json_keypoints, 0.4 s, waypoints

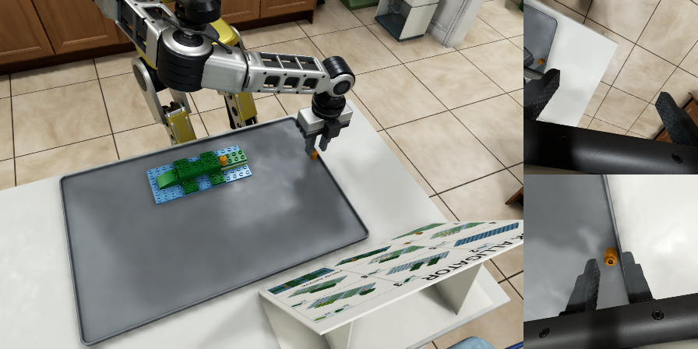R 464 40 43, 0 0 -100, 22 97 0, 27. L 348 247 330, 0 0 -100, 0 100 0, 110. Base. Camera 834 -446 711, -45 40 -80, 59 80 6
{"right": {"points": [464.0, 40.0, 163.4, 458.6, 16.6, 43.5, 469.2, 62.8, 43.4]}, "left": {"points": [348.0, 246.8, 450.2, 347.5, 311.9, 330.3, 347.7, 181.9, 330.1]}, "base": [0.0, 0.0, 0.000]}

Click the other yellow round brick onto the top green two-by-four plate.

{"right": {"points": [463.9, 40.0, 151.2, 458.6, 16.3, 31.3, 469.3, 63.0, 31.2]}, "left": {"points": [348.2, 246.7, 450.4, 347.7, 311.9, 330.5, 347.9, 181.9, 330.4]}}
